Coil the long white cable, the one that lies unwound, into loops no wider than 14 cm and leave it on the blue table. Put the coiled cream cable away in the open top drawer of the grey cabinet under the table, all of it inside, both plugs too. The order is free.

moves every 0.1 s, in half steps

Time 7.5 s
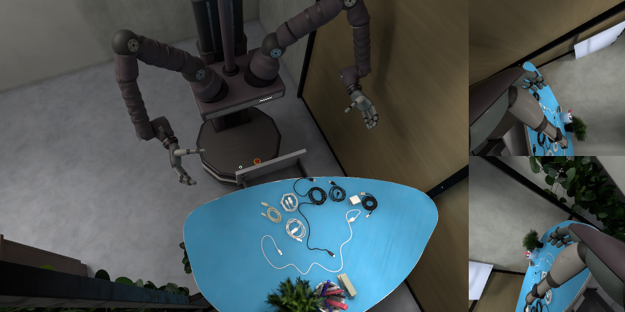C563 R453772380593501464466531411114t515476637i521609641m504609641r487610636l472611618e398686460 L627784439459492409413473542114t515524637i521391641m504391641r487390636l472389618e608703531

R500498502 L500498502
Rm500498500
Ri498500500m500476498r500488501l500497502
Ri496500500m501444479r501451491l498472508
Ri495500500m502436453r502430464l501433494
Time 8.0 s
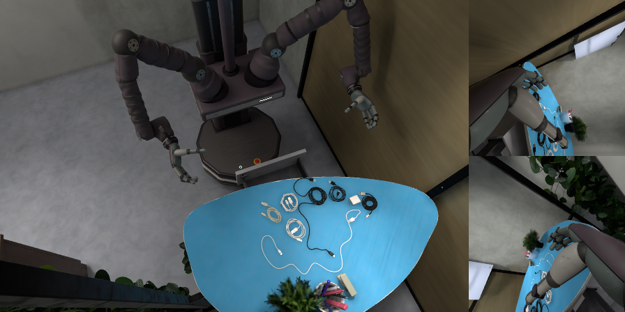C563 R453772380593501464466531411103t515476637i519609641m504577635r488587636l471601623e398686460 L627784440459492409413473542114t515524637i521391641m504391641r487390636l472389618e608703531

Ri496500500m502459448r503444439l505427459
Rm502485466r502475454l506460441
Rl504491459
Rm500499495r501499492l502502483
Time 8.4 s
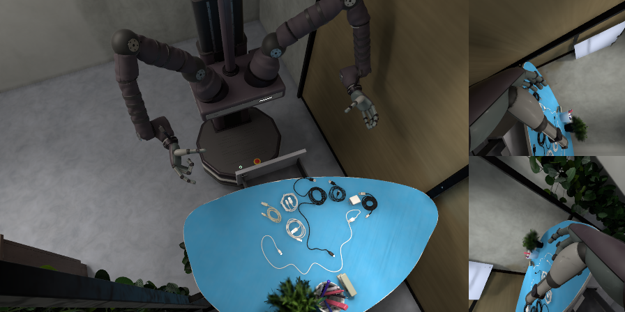C563 R453772380593501464466531411082t515475637i515609641m507535582r491531577l477531569e398686460 L627784440459492409413473542114t515524637i521391641m504391641r487390636l472389618e608703531

Rt500501500i500499500r500501493l501501494
R507504497504498503500t500511502i500488500m500500499
R520514491511496506500t500514502i500488500
R544528481524492514500t500515502i500489500
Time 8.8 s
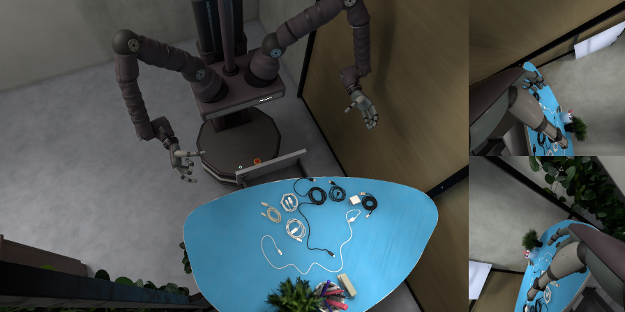C563 R454773379594502465466533412068t515484639i515599641m507535580r491532570l478532563e399686460 L627784440459492409413473542114t515524637i521391641m504391641r487390636l472389618e608703531

R566542470535488522500i500488500
R587554462543486533500i500488499
R605564454545486544500t500500497i500488493
R611566453541490549500t500504498i500488485
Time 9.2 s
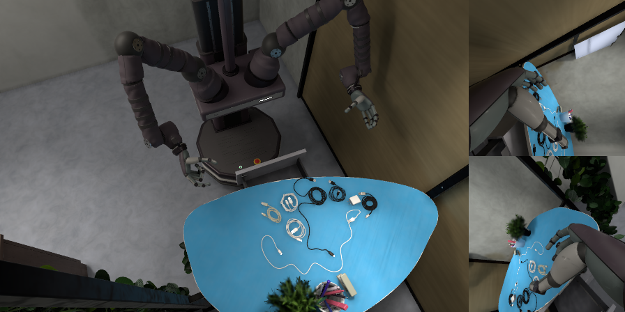C563 R467782374594523475467546418051t515494640i515583638m507535580r491532570l478532563e403686456 L627784440459492409413473541114t515524637i521391641m504391641r487390636l472389618e608703531

R609564453530494552500t500508495i500488485
R600558458522496550500t500511489i500489491
R582550469515498543500t500511485i501490497
R564540478511498534500t499511487i500494499 L498498502
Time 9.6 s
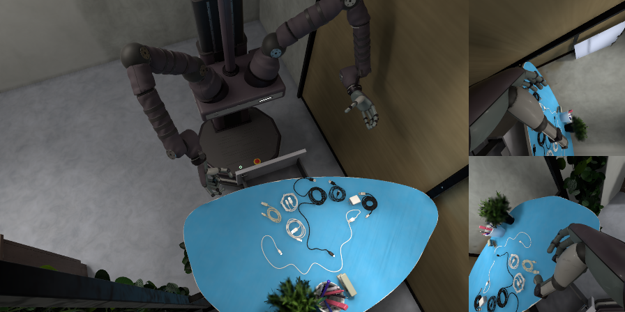C563 R483794367585550484457548424030t516507629i515567623m507535580r491532570l478532563e410689445 L627784439459492409413473541114t515524637i521391641m504391641r487390636l472389618e608703531

R552530482506500527500t499511493i500496500
R545524483502500525500t500510497
R545524483502500523500t501502499i501495498m500500499l500500499
R550526480502500525500t500499500i500500499m500499500l500500499
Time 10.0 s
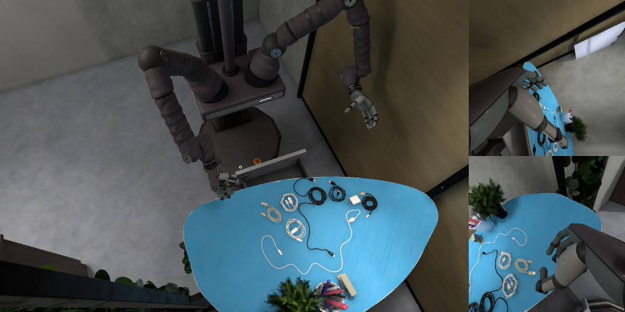C563 R491800364577562486451544425015t515518622i516562622m507535580r491532570l478532563e427686439 L627784439459492409413473541114t515524637i521391641m504391641r487390636l472389618e608703531

R554532478500500526500t500501500i500501500m500500501l500499500
R560534477499500528500t500501500i500501501m500500501l500500501e636504484
R565536476497498530500t500506499i501493498m500500498r500501498l500501498e638510486
R578544470496498536500t500502500i500500501m500500499r500500501l500501500e652526486
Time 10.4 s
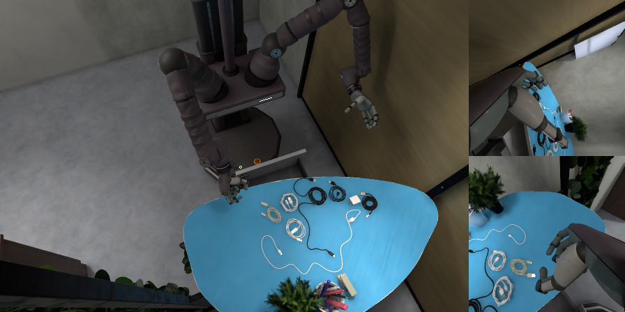C563 R499806360567573487445537425013t515520621i516561622m507535579r491532569l478532562e446687436 L627785439459492409413473541114t515524637i521391641m504391641r487390636l472389618e608703531

R597558463493498545500i499502501m500500501r500500501e675548486
R610566461490498549500i499504501e682566487
R614566462488500551500m500500501
R601560466487500544500
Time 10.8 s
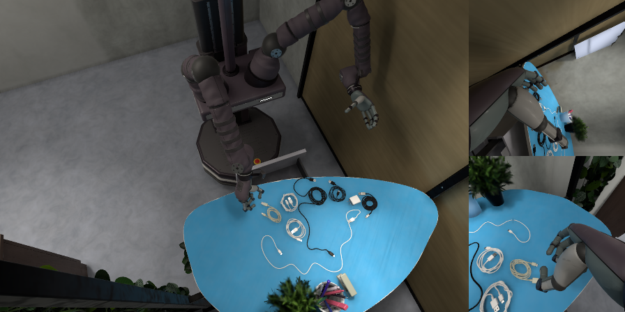C563 R514817354547587485439519423013t515521622i515563623m507535580r491532570l478532563e472695433 L627785439459492409413473541114t515524637i521391641m504391641r487390636l472389618e608703531

R588554472488500538500
R568544479489500531500
R551534486492500523500
R534522491
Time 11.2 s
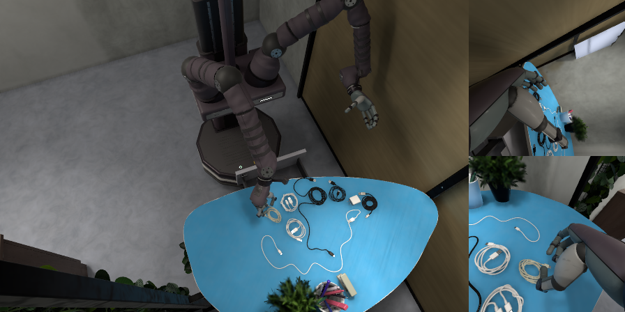C563 R526825349530593480437503422014t515521622i515564623m507535580r491532570l478532563e488707432 L627785439459492409413473541114t515524637i521391641m504391641r487390636l472389618e608703531

R517512497497500508500
hold
hold
hold
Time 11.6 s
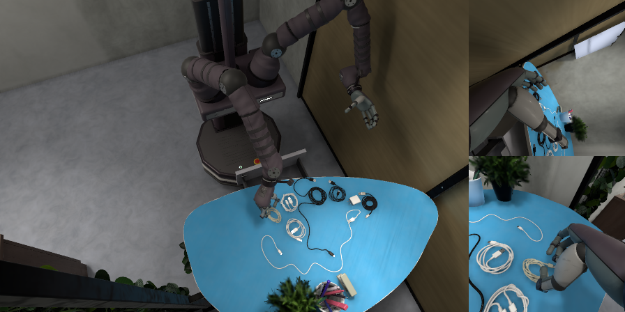C563 R528827349526594478437500422014t515521622i515564623m507535580r491532570l478532563e491710432 L627784440459492409413473542114t515524637i521391641m504391641r487390636l472389618e608703531

hold
hold
hold
R496496501
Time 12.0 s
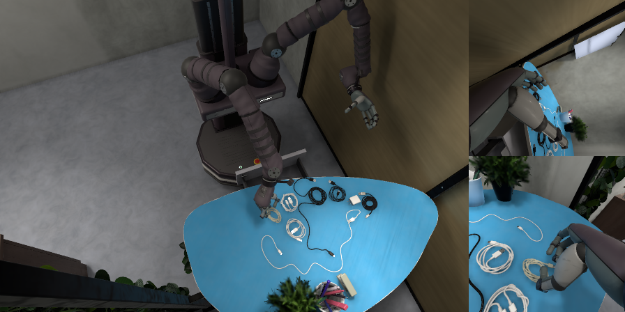C563 R528827349526594478437500422014t515521622i515564623m507535580r491532570l478532563e491710432 L627784440459492409413473542114t515524637i521391641m504391641r487390636l472389618e608703531

hold
R496496501
hold
hold
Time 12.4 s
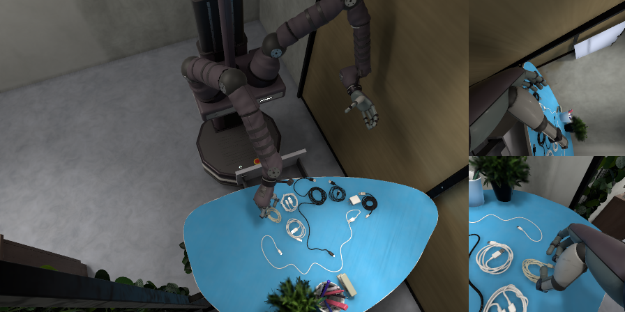C563 R528827349526594478437500422014t515521622i515564623m507535580r491532570l478532563e491710432 L627784439459492409413473542114t515524637i521391641m504391641r487390636l472389618e608703531

R499518492
R503536480
R505556470
R505562468
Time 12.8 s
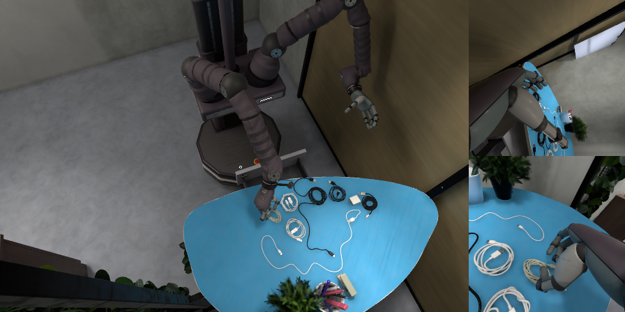C563 R528831346526594479437500422014t515521622i515564623m507535580r491532570l478532563e492714430 L627785439459492409413473542114t515524637i521391641m504391641r487390636l472389618e608703531

R504558476
R500550488e518548489
R499532496
hold
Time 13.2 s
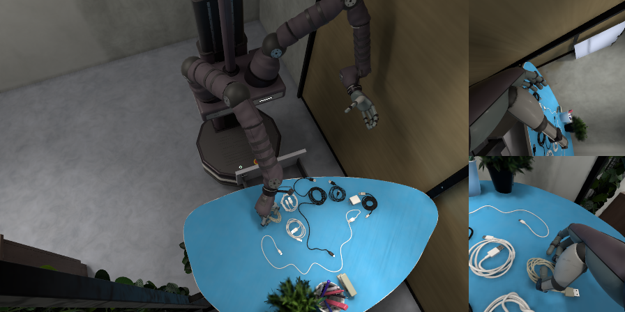C563 R529840343526594479437500422014t515521622i515564623m507535580r491532570l478532563e494722427 L627785439459492409413473542114t515524637i521391641m504391641r487390636l472389618e607703531

hold
hold
hold
hold
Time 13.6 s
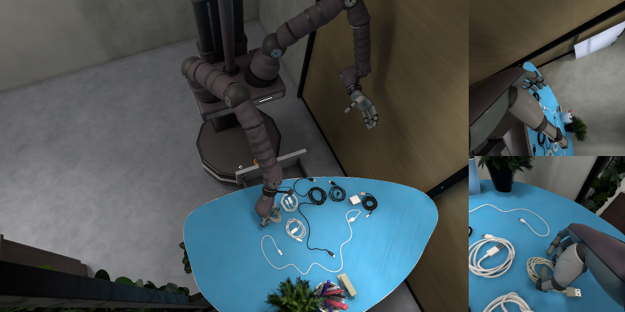C563 R529841343526594478437500422014t515521622i515564623m507535580r491532570l478532563e495723427 L627784439459492409413473542114t515524637i521391641m504391641r487390636l472389618e607703531

R498500502
R498502502
R498504502
R498504500
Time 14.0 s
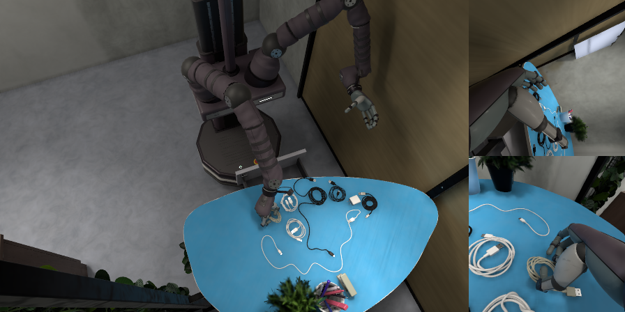C563 R529841343526594478437500422014t515521622i515564623m507535580r491532570l478532563e495723427 L627784439459492409413473542114t515524637i521391641m504391641r487390636l472389618e607703531

R498504500
R498504500
R498504502
R498504502
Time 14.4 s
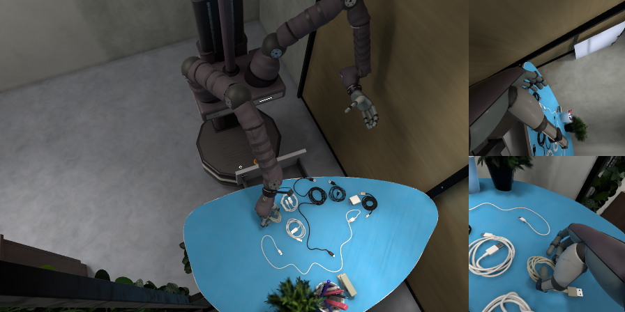C563 R529842343526594478437500422014t515521622i515564623m507535580r491532570l478532563e495724427 L627785439459492409413473542114t515524637i521391641m504391641r487390636l472389618e607703531

R498504502
R498504502
R498506502
R498506502
